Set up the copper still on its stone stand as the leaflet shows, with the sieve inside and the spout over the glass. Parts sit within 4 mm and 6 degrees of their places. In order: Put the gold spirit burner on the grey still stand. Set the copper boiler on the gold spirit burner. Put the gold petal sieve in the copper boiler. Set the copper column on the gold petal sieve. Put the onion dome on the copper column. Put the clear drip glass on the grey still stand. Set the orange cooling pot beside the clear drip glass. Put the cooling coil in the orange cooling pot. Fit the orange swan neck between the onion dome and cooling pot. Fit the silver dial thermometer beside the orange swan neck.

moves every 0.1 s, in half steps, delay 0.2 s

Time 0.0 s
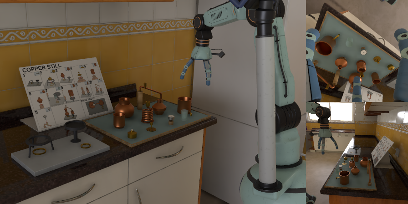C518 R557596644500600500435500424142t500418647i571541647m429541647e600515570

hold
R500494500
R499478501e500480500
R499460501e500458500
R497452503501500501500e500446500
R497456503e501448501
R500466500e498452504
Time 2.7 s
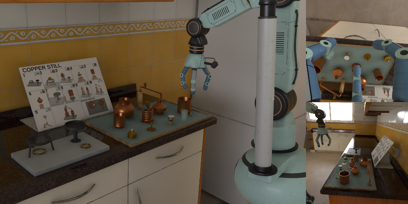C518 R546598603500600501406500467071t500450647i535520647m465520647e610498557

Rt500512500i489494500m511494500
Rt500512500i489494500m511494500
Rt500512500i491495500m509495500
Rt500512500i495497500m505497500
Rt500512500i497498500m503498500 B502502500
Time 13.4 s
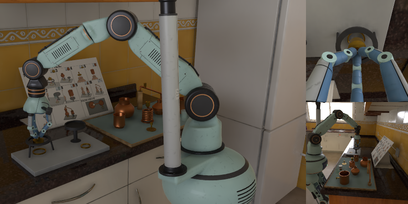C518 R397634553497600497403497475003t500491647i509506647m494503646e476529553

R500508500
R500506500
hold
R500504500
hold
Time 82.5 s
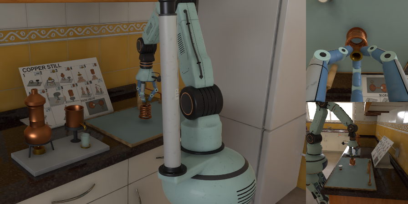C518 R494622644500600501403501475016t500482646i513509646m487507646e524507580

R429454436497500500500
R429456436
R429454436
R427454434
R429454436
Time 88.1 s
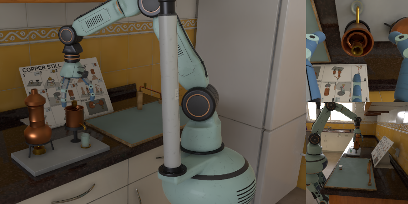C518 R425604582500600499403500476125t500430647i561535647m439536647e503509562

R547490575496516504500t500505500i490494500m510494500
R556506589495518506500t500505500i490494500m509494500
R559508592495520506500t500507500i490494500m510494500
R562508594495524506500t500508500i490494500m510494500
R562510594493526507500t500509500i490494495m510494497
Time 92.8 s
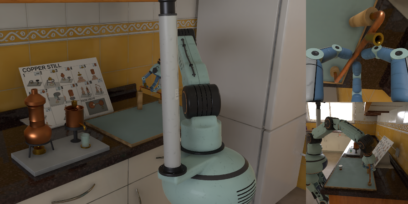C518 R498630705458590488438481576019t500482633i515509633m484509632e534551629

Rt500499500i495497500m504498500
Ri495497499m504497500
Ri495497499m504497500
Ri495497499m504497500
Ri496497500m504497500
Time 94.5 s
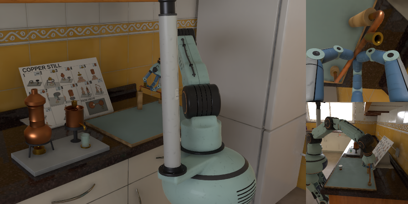C518 R498629705458590488438481576005t500484632i506504633m494505632e534551629

R487454479
R472450457
R456456433
R445466418
R441470411
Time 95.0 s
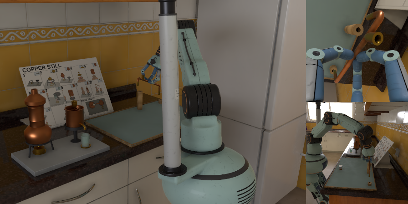C518 R494617699457590488438481576005t500484632i506504633m494505632e532541624

R439472410
R441474408
R442474410
R441474411
R439474410
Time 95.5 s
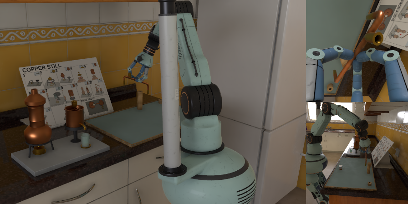C518 R478609674458590488438480576005t500484632i506504633m494505632e526522605

R439474410
R441474411
R442474413499498501500
R442474413
R441474411
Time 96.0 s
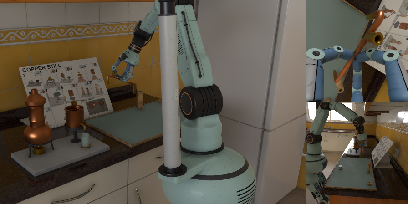C518 R462602649458590488438481576005t500484632i506504633m494505632e523510587

R441474411
R442474410
R441474408
R441474411
R441474411
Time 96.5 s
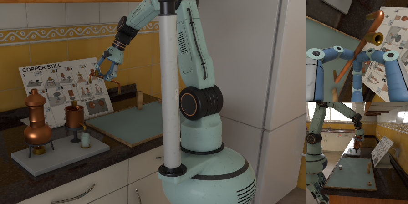C518 R446595625458590488437480575005t500484632i506504633m494505632e523504572

R442474413
R441474411
R442474410
R441474411
R439474410
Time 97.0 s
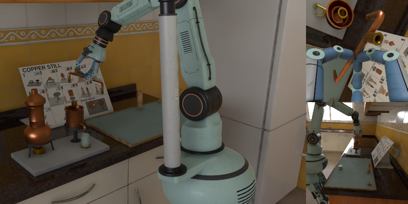C518 R430589600458590488437481575005t500484632i506504633m494505632e525501562

R441476408
R441478411
R445482418
R454492432
R469502451
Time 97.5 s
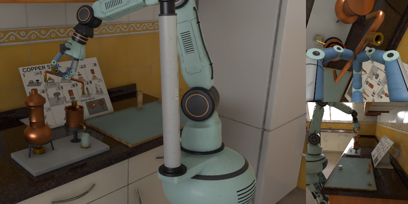C518 R414582575458590488437480575005t500484632i506504633m494505632e522501558

R484504476
hold
R500500500
hold
hold
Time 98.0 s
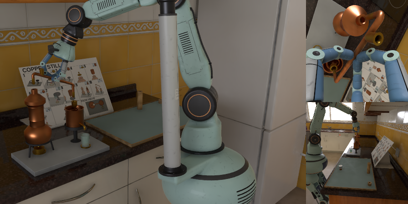C518 R409582566458590488437480575005t500484632i506504633m494505632e517502557

R503504503499500501500
R504508504499502504500
R503510503
R501512501
R501512501
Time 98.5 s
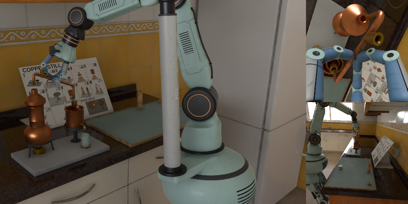C518 R409583567456589488438480576005t500484632i506504633m494505632e518502557

R501512501
R500510500
R500510500
R500512500
R500512500
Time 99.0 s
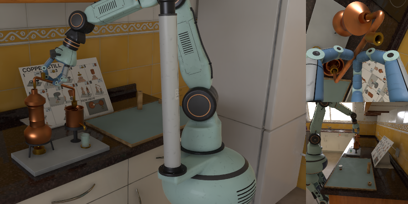C518 R409587567456589488438480576005t500484632i506504633m494505632e518502557

R500510500
R500512500
R500512500
R500512500
R500508500
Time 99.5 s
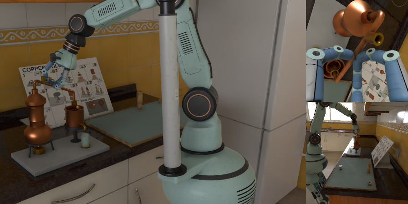C518 R409590567456589488438480576005t500484632i505504633m494505632e517503557

R500506500
hold
R500504500
hold
hold
R500500500
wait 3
Ri492494493
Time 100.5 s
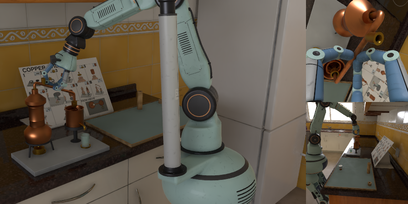C518 R409591567456589488438480576004t500485632i506505633m494505632e516503557

Rt500504498i497497495m503497496
Rt500501500i504501499m496501499
Rt500499501i509504500m491503501
Rt500498501m492503501
Ri507503501m493503501
Ri503501500m497501500
Ri501500500m499500500
hold
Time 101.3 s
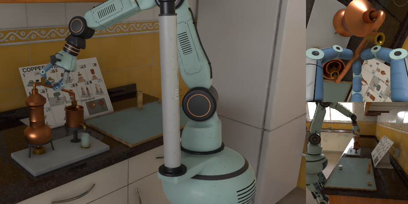C518 R409591567456589488438480576018t500483633i514509633m485509633e516503557

hold
Ri500500501m500500501
Rt500491507i508504507m493505507
Rt500473515i526515516m475515516
Rt500453515i543525515m457525515
Rt500449506i542525507m457524507
Rt500465499i532519498m468518498
Rt500481496
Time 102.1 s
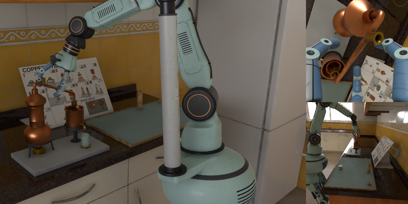C518 R409591567456589488438480576093t500445650i547527650m453527650e516503557

Rt500493498
Rm497502499
hold
R500496500t500507501i494496500m506497500
R503480503t500514500i490494500m510494500
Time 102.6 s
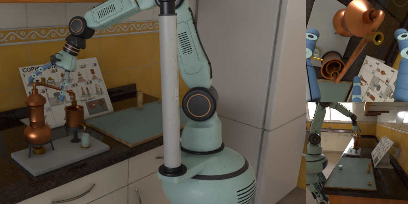C518 R409591567456589488438480576142t500418646i571541647m429541647e516503557

R513466507501496499500i490494500m510494500
R537470522503492497500t500508499i491495499m509495499
R561488538503488497500t500505500i491495500m509495500
R578510549504484496500t500505500i491495500m510495500
R586526554507480493500t500505500i490494500m510494500
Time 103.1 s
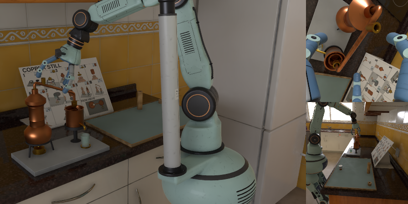C518 R415585570457589487435479573117t500433647i557533647m443533647e520502557

R588536555508478491500t500507500i490494500m510494500
R588540555510476490500t500508500i490494500m510494500
R588542555511474488500t500508500i490494500m510494500
R585542556511472488500t500508500i490494500m510494500
R587542557511472488500t500508500i490494500m510494500
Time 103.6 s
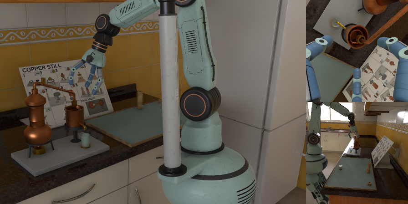C518 R438593585465593485421479557087t500443647i543525647m458525647e530500557

R586542554511470488500t500508500i490495500m509495500
R586542554511470488500t500511500i495497500m505497500
R588542555511470488500t500512500i496498500m504498500
R586542554512470487500t500512500
R586542554514470488500t500502499i494497498m506497498
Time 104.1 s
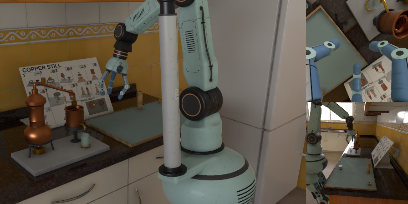C518 R462605600477596486407483531059t500458647i530517647m470517647e532499558

R585542556512470490500t500504500i499500500m501500500
R588542555511470488500t500502500i501500500m499500500
R588542555512472487500
R588542555511474488500
R588544555510474490500
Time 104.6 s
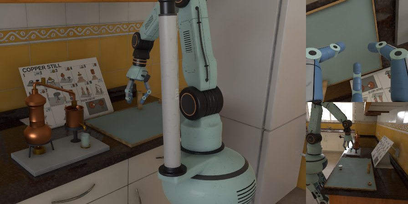C518 R486616615489599491401489502049t500466647i528516646m472516646e531500563

R588544555510476490500
R589544557510480490500
R588542555508482491500
R588544555507486493500
R582546553505492494500
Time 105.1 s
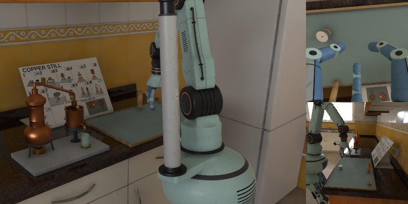C518 R509627630497600497402497480050t500467647i529516646m471516646e531503572

R563544541
R537534524
R517520511
hold
hold
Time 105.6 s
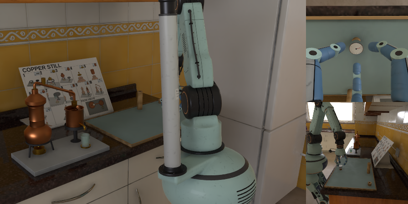C518 R526638640500600499403500475050t500467647i529516646m471516646e533507585

Rt500501500i499500500m501500500
R499506501t500505500i496498500m504498500
R497514500
R497520500501500501500t500505500i496498500m504498500
R500520500t500505500i496498500m504498500
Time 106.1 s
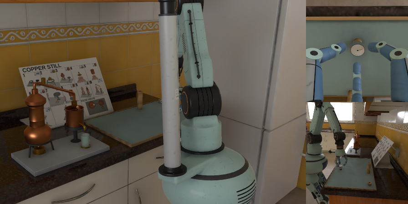C518 R526639641500600500403500475045t500470647i527515646m473515646e533508586

R501516499t500505500i496498500m504498500
R500510500t500505500i496498500m504498500
Rt500505500i496498500m504498500
R500502500t500505500i496497500m504498500
Rt500500499i500499500m504497500
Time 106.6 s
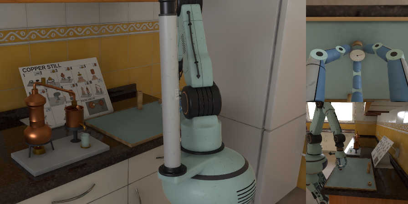C518 R526643641500600500403500475032t500477647i521512647m479512647e532509589

Rt500502499i497498499m502499499
Rt500507497i492495496m507496496
Rt500510497i489494495m509495495
hold
Rt500508497
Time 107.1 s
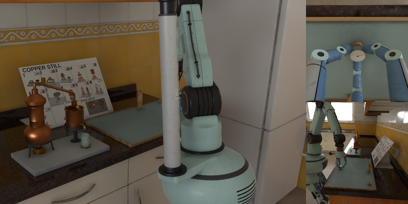C518 R526643641500600500403500475028t500479646i520511647m482511646e532510589

hold
hold
R499488499
R499476499
R500468500
R497464497
